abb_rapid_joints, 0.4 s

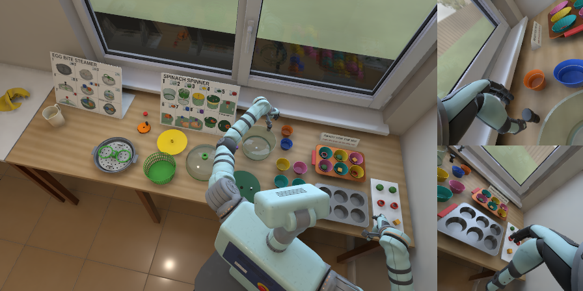R joints 27 57 1 138 97 -121 79, 416 -269 223, 0 0 -100, 98 18 0, 81, tips 13 -10 103, 18 89 104, 3 90 105. L joints 54 44 -16 53 77 -73 4, 672 378 99, -1 -1 -100, -97 26 0, 43, tips 13 -12 105, 18 -67 105, 4 -67 105. Torso joints 227. Base. Camera -234 32 1354, 41 31 -86, 65 -76 3
T_ROB_R: MoveAbsJ [26.6,57.2,1.3,137.9,97.4,-121.3,79.0], vmax, fine, tool0;
T_ROB_R: g_MoveTo 80.6;
T_ROB_R: Set_thumb [12.7,-10.5,103.3];
T_ROB_R: Set_index [17.8,89.1,104.2];
T_ROB_R: Set_middle [3.4,89.7,105.2];
T_ROB_L: MoveAbsJ [54.5,43.5,-15.6,53.5,77.1,-72.9,4.1], vmax, fine, tool0;
T_ROB_L: g_MoveTo 42.7;
T_ROB_L: Set_thumb [12.8,-11.6,104.6];
T_ROB_L: Set_index [18.2,-66.7,105.0];
T_ROB_L: Set_middle [3.8,-67.1,105.3];
Set_torso [227.0];
Set_base [0.0,0.0,0.0];

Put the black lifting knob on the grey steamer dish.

T_ROB_R: Set_thumb [12.6,-10.3,103.3];
T_ROB_R: Set_index [17.8,89.0,104.3];
T_ROB_R: Set_middle [3.4,89.6,105.3];
T_ROB_L: MoveAbsJ [54.9,42.6,-15.7,50.8,76.7,-71.2,1.3], vmax, fine, tool0;
T_ROB_L: g_MoveTo 42.6;
T_ROB_L: Set_thumb [12.8,-11.1,104.6];
T_ROB_L: Set_index [18.2,-66.5,104.9];
